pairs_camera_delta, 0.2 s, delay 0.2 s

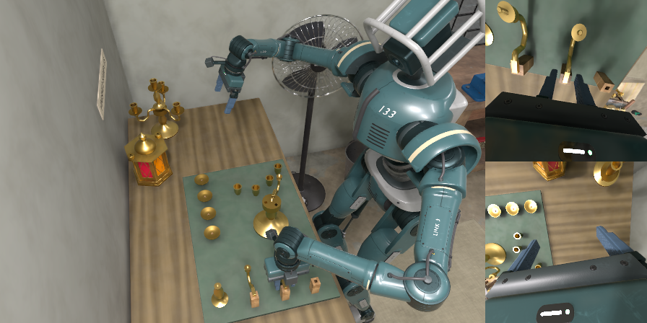R -70 -221 1335, -31 66 68, -31 -75 58, 110. L 118 342 1060, 3 70 71, 97 -18 14, 34. Base. Camera 1081, -3 -70 -72

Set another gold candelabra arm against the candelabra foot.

R: position x=+0 y=+0 z=+0 rotation rx=-0.1 ry=+0.0 rz=-0.1 | L: position x=+0 y=+0 z=+0 grip=-34
